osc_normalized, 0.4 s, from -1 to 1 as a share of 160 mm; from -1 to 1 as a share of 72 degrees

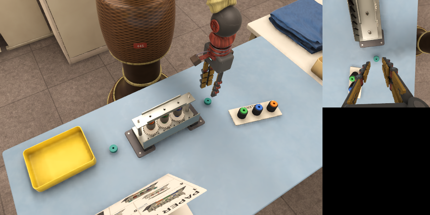R 546 235 104, 1 0 -100, -94 -33 -1, 39. Base. Camera 1100 -4 817, -56 6 -82, 12 99 0

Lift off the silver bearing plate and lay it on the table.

[0.177, -0.370, 0.315, 0.003, 0.000, 0.023, 0.18, 0.000, 0.000, 0.000]
